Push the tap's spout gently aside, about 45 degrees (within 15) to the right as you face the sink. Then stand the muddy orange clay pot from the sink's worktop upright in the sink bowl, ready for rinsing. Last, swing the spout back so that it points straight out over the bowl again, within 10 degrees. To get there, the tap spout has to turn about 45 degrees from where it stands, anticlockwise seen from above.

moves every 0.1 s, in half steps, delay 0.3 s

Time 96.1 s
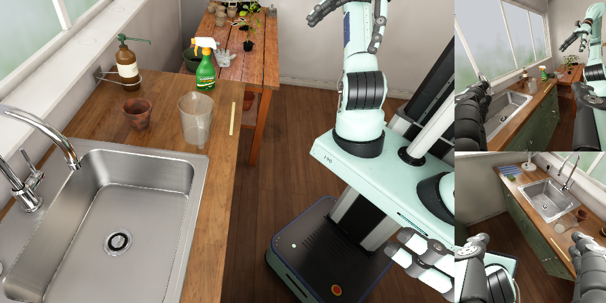C546 R583576429450573453427493568152t500408677i515590678m485590678e630584527 L579582292447507584584513552152t500592677i515409678m485409678e677543289

hold
R492502497t500504500i500497500m500497500
R481506489500502500500t500507500i500493500m500493500
R461512478500504500500t500510500i500490500m500490500
R442516469498508500500t500510500i500490500m500490500e479478491
R425520461498510502500t500503501i500498501m500498501e471470488
R412524455498510502500t500513503i500491502m500491502e468460481
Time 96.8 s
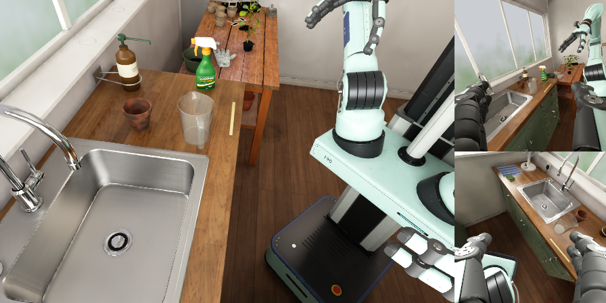C546 R579578427450573454428493569145t500415677i515583679m485583679e629582527 L579582292447507584584513552152t500592677i515409678m485409678e677543289

R404526450498510502500t500497499i500499499m500499499e465452475
R401528447498512502500t500500499e464448471
R401528447495512503500t500498499i500501499m500501499e463446464
R401528447495512503500t500515502i500490502m500490502e463444460
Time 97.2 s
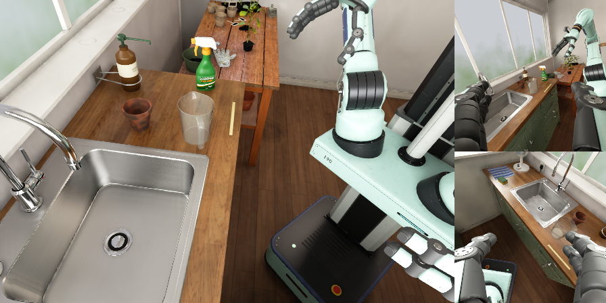C546 R564582419447573457432494573129t500425679i515576680m485576680e624577524 L579582292447507584584513552152t500592677i515409678m485409678e677543289

R402528449497512504500t500500499i500499500m500499500e462442452
R400526449497512504500t500497498i500502499m500502499e459440446
R401526447495512503500t500493498e458438439
R401526447495512503500e459436431
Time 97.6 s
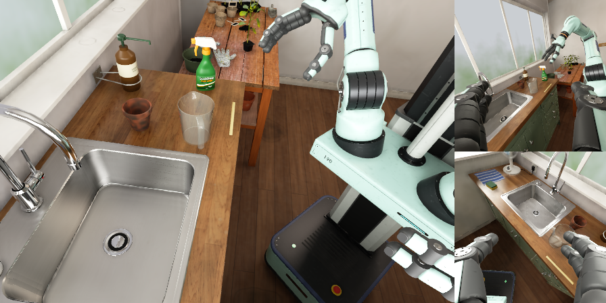C546 R541588407443572461439495579119t500429679i515571680m485571680e614561514 L579582292447507584584513552152t500592677i515409678m485409678e677543289

R402526449497512504500e459438423
R402526449497512504500e460440415
R401526447495512503500e461442407
R401526447495512503500e462446398
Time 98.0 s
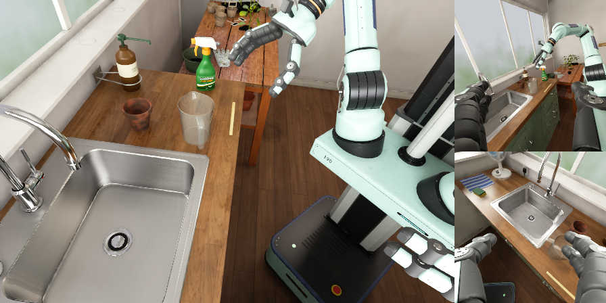C546 R520594397439571465446496584131t500423677i515576678m485576678e605548499 L579582292447507584584513552152t500592677i515409678m485409678e677543289

R402526449497512504500e463450390
R406524450498510502500
R410524453498510502500
R412522455497510504500
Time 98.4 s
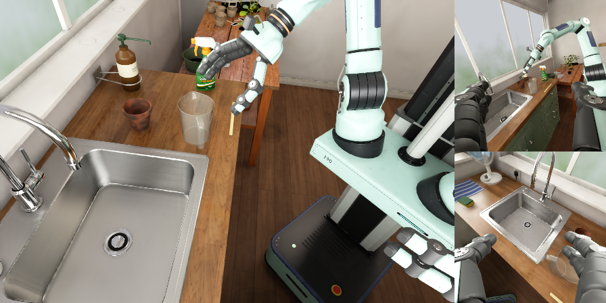C546 R502599387436570468452497588131t500423677i515576678m485576678e599539484 L579582292447507584584513552152t500592677i515409678m485409678e677543289

R412522455497510504500
R412522455495510503500
R412522455498510502500
R408522454498512502500
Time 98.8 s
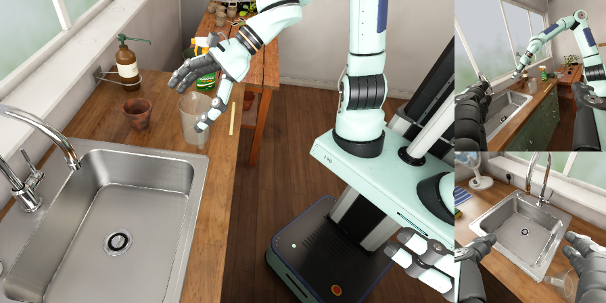C546 R481605376434570473460497591131t500423677i515576678m485576678e591530452 L579582292447507584584513552152t500592677i515409678m485409678e677543289

R404524450497512504500
R402528451497510504500
R404528454498508502500
R405526460498506502500
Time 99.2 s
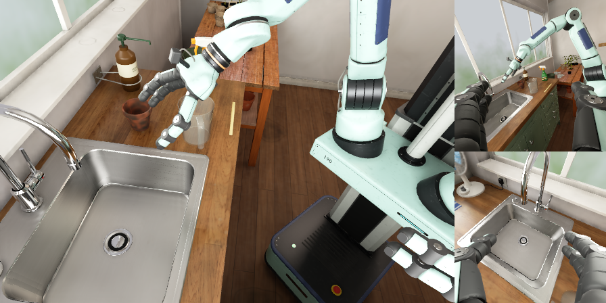C546 R465609368432569477466499594131t500423677i515576678m485576678e584531434 L579582292447507584584513552152t500592677i515409678m485409678e677543289

R409526460498506502500
R412526465
R414526467497504504500
R423524475
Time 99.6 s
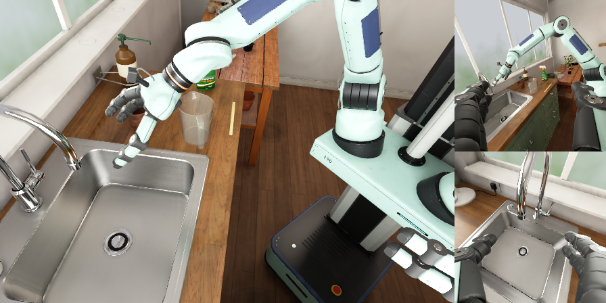C546 R445615359430569480472499596131t500423677i515576678m485576678e570540416 L579582292447507584584513552152t500592677i515409678m485409678e677543289

R434522478
R452514485
R465510491
R482504495
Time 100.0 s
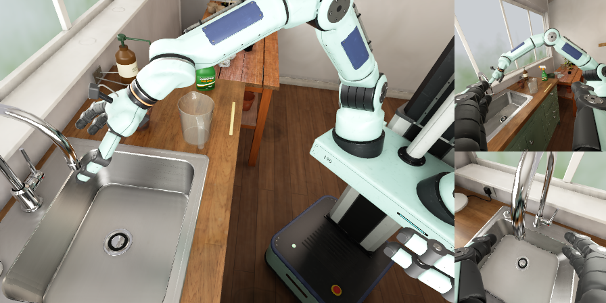C546 R429621353429568481474500597131t500423677i515576678m485576678e556552407 L579582292447507584584513552152t500592677i515409678m485409678e677543289

R494502497
hold
R500498502500500500500
hold
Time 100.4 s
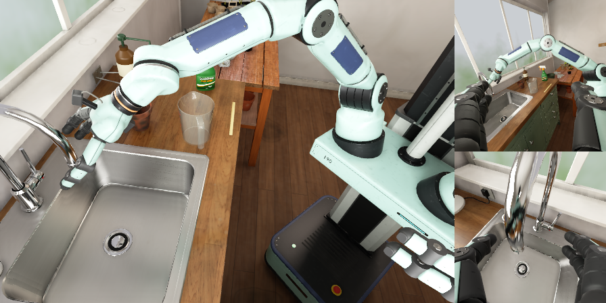C546 R422623351429567481474500597131t500423677i515576678m485576678e550560404 L579582292447507584584513552152t500592677i515409678m485409678e677543289

hold
R500500500
hold
R497500506
R492500513
R487502520
R482502526
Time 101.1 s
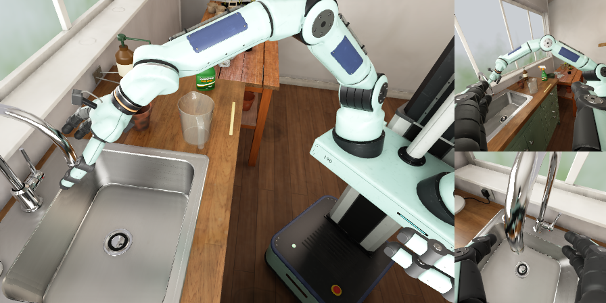C546 R422623351429568481474500597131t500423677i515576678m485576678e550560405 L579582292447507584584513552152t500592677i515409678m485409678e677543289

R483502534500502500500
R488502543
R493502548500504500500
R498500554500506500500
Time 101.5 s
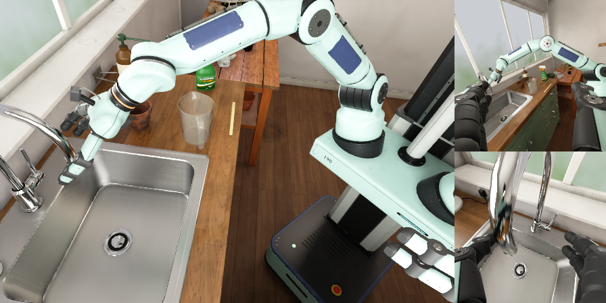C546 R420623355429568481474500597131t500423677i515576678m485576678e548561407 L579582292447507584584513552152t500592677i515409678m485409678e677543289

R498500554500508500500
R498500556500508498500
R496500556500508498500
R492500555500508500500
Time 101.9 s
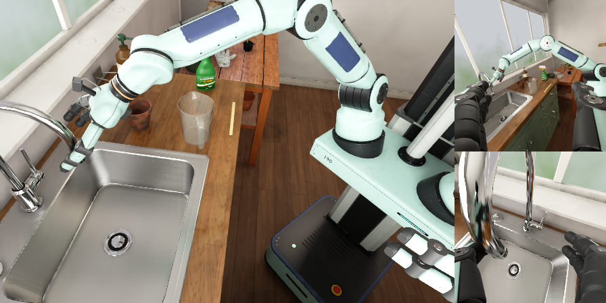C546 R418623365428567483477500597132t500422677i515576678m485576678e548559411 L579582292447507584584513552152t500592677i515409678m485409678e677543289

R490500555500508500500
R486500555500508500500t500501500
R482500554500506500500
R478500551500506500500
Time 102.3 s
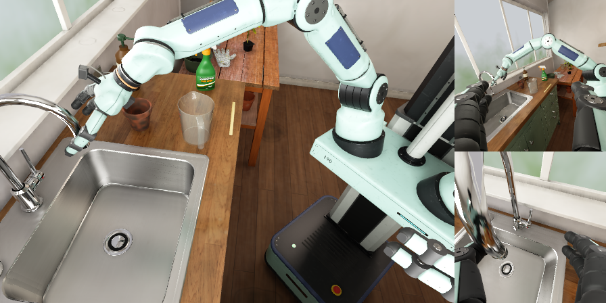C546 R417623376428568487482500598132t500422677i515576678m485576678e549557415 L579582292447507584584513552152t500592677i515409678m485409678e677543289

R479500545500508500500
R480500538500506500500
R484498528500504500500
R489500521500504500500
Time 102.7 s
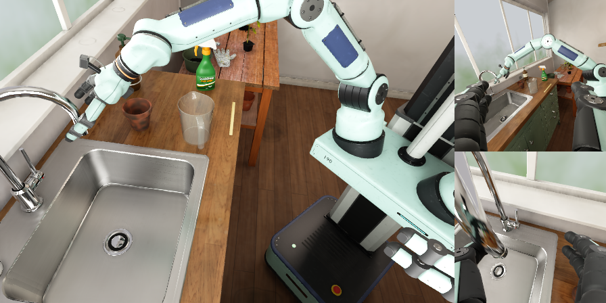C546 R413623389427568491488500599131t500423676i515576678m485576678e547558419 L579582292447507584584513552152t500592677i515409678m485409678e677543289

R494500511
hold
hold
hold
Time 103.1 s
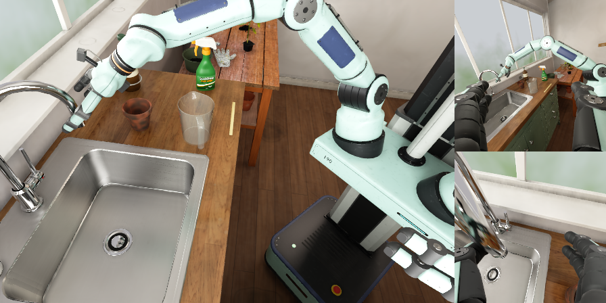C546 R410624394427568493491500600131t500423676i515576678m485576678e546559421 L579582292447507584584513552152t500592677i515409678m485409678e677543289

R512496500t500499500
R527494498
R547490499
R564492503500498500500
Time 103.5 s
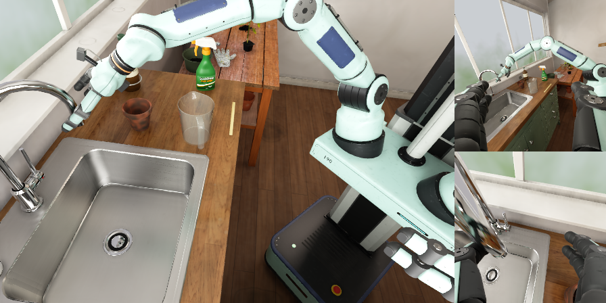C546 R410624394427568494491500600131t500423676i515576678m485576678e546559421 L579582292447507584584513552152t500592677i515409678m485409678e677543289

R574496519500494498500
R574504535500490498500
R562516558501486496500
R550526574503482494500
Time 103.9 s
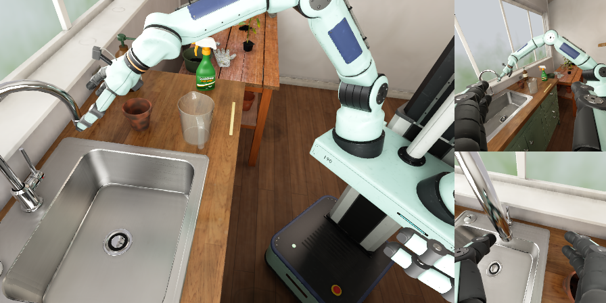C546 R421622395427568493490500600132t500422676i515576678m485576678e553551422 L579582292447507584584513552152t500592677i515409678m485409678e677543289

R535528576503482494500
R524526570501484496500
R519526563501484496500e505504565
R519526563501484496500e504506557
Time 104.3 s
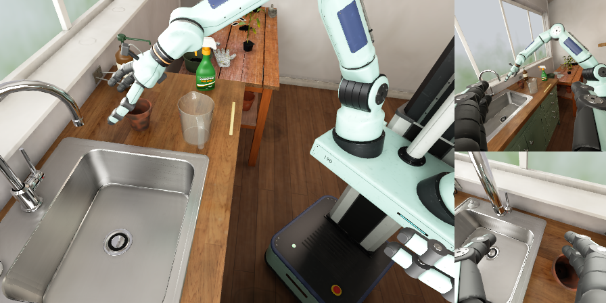C546 R433626407429569486480499598132t500422676i515576678m485576678e561543435 L579582292447507584584513552152t500592677i515409678m485409678e677543289

R519524561501486496500e504506555
R519524563501486496500e504508553
R519526563501484496500e503510551
R519528565501482496500e501512547
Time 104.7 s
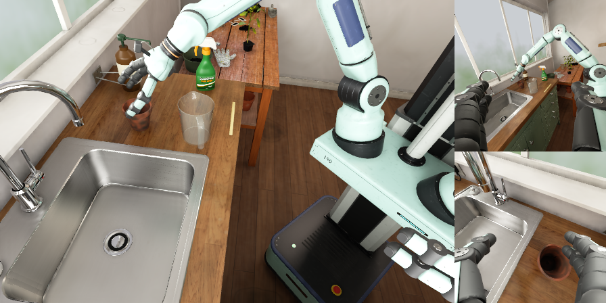C546 R437631420433571479469499595132t500422676i515576678m485576678e563543449 L579582292447507584584513552152t500592677i515409678m485409678e677543289

R517526563501484496500
R516522557501486496500
R514516542502488498500
R510512530502492498500
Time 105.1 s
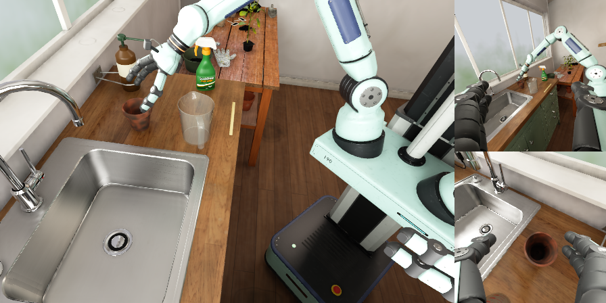C546 R442637434437573472459500591132t500422676i515576678m485576678e564545460 L579582292447507584584513552152t500592677i515409678m485409678e677543289

R506508517500496498500
hold
hold
hold
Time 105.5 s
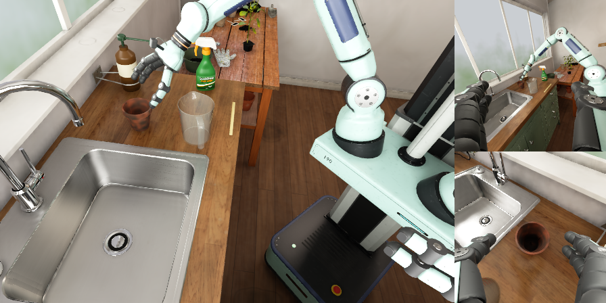C546 R444640442441574469453499588132t500422676i515576678m485576678e564547466 L579582292447507584584513552152t500592677i515409678m485409678e677543289

hold
R496512497t500503500i500498500m500498500
R491526495t500506500i500495500m500495500
R481546491i500495500m500495500
R473560490i500495500m500495500
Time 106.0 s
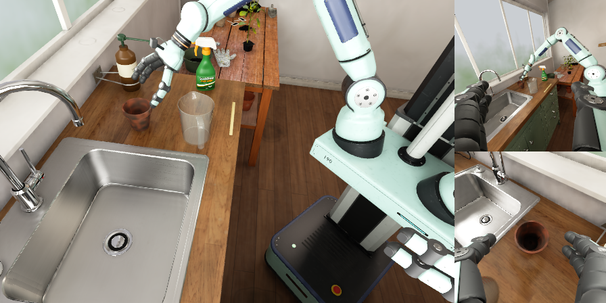C546 R444640442441574468453500588132t500422676i515576678m485576678e564547466 L579582292447507584584513552152t500592677i515409678m485409678e677543289

R471572488t500502500i500494500m500494500
R469574487t500502500i500494500m500494500
R473568488t500502500i500494500m500494500
R479556491t500503500i500494500m500494500
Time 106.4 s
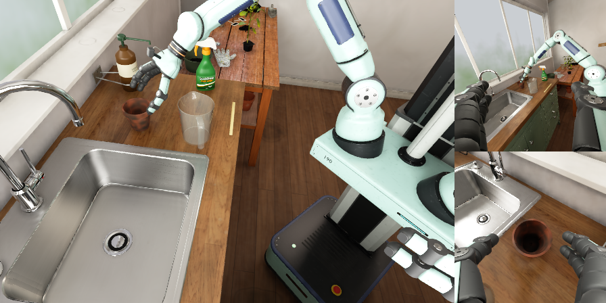C546 R440651440441574468452500588121t500427676i515571678m485571678e556554467 L579582292447507584584513552152t500592677i515409678m485409678e677543289

R485540494t500504500i500494500m500494500
R490526497t500504500i500494500m500494500
R494512497t500504500i500494500m500494500
Rt500504500i500494500m500494500
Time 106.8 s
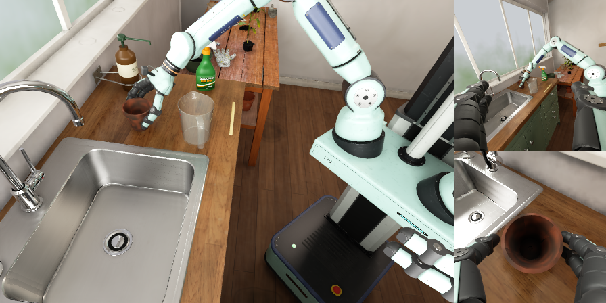C546 R435663438441574468452500588112t500430676i515564678m485564678e549561468 L579582292447507584584513552152t500592677i515409678m485409678e677543289

Rt500505500i500494500m500494500
Rt500505500i500494500m500494500
Rt500505500i500494500m500494500
R500500500t500505500i500495500m500495500
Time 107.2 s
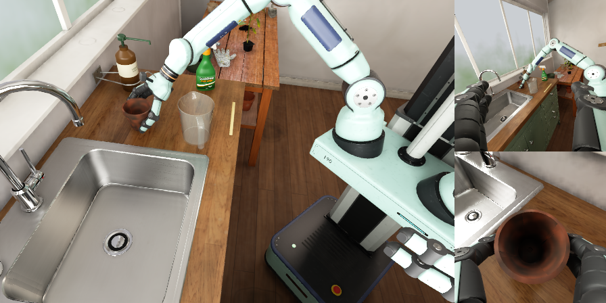C546 R434667438441574468453500588099t500435676i515556678m485556678e547564468 L579582292447507584584513552152t500592677i515409678m485409678e677543289

Rt500505500i500495500m500495500
Rt500505500i500495500m500495500
Rt500505500i500495500m500495500
Rt500505500i500495500m500500501
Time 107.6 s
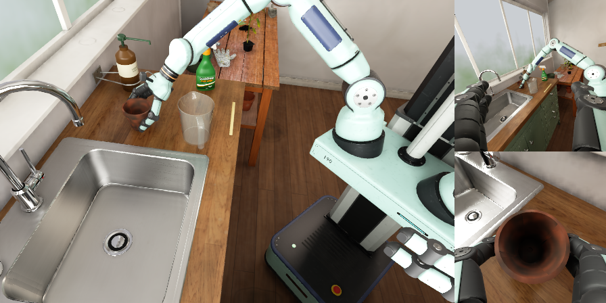C546 R434666437441574468453500588087t500440676i515550678m485550678e547564468 L579582292447507584584513552152t500592677i515409678m485409678e677543289

Rt500505500i500495500m500501500
Rt500505500i500500501
Rt500503500i500498500m500497500
Rt500507499i500493499m500492499
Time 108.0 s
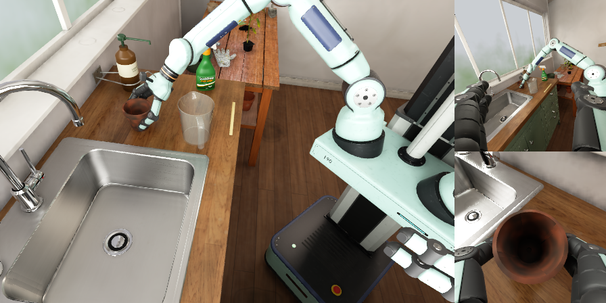C546 R434667438441574468453500588077t500446676i515546678m485546678e547564468 L579582292447507584584513552152t500592677i515409678m485409678e677543289

Rt500512499i500488498m500488499
Rt500512499i500488498
Rt500514499i500486498m500488499
hold
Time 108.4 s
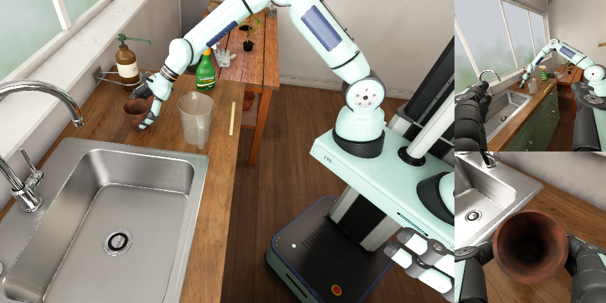C546 R434667437441574468453500588072t500450676i515544678m485545678e547564468 L579582292447507584584513552152t500592677i515409678m485409678e677543289

hold
R500486500
R500470500
R501446496
R502432488
R500430472
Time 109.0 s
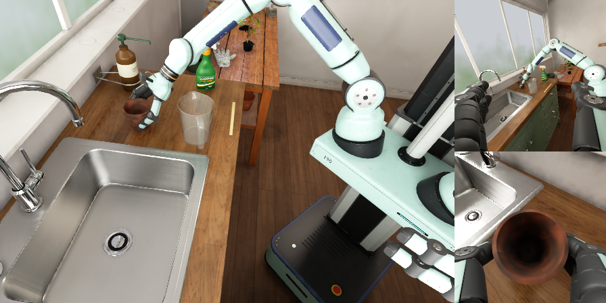C546 R434666438441574468453500588070t500451676i515543678m485544678e547564468 L579582292447507584584513552152t500592677i515409678m485409678e677543289

R499444451
R497464425500502500500
R496482404
R497492394500502500500
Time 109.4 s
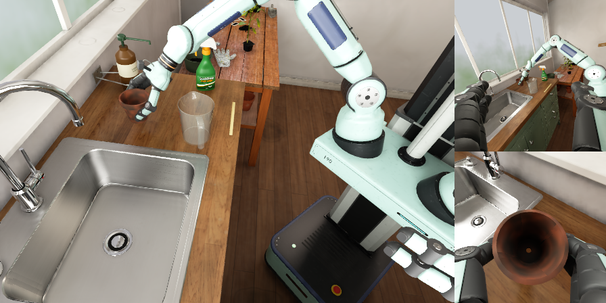C546 R434654435441574468453500588070t500451676i515543678m485544678e551557463 L579582292447507584584513552152t500592677i515409678m485409678e677543289

R498498391500504500500
R496498388
R496498388500502500500
R496498390500502500500
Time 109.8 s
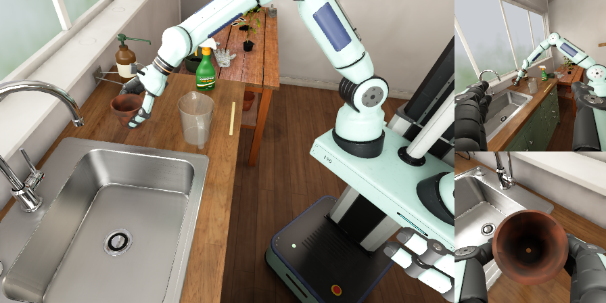C546 R433649414440574469454500589070t500451676i515543678m485544678e550554448 L579582292447507584584513552152t500592677i515409678m485409678e677543289

R496498390500502500500
R496498388500502500500
R496500388500504500500
R496506390
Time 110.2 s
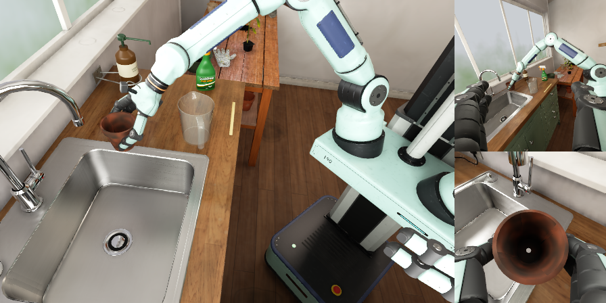C546 R432649394440574470455500589070t500451676i515543678m485544678e549554435 L579582292447507584584513552152t500592677i515409678m485409678e677543289

R495516392
R494534402502502500500
R493552412
R490572428500502502500
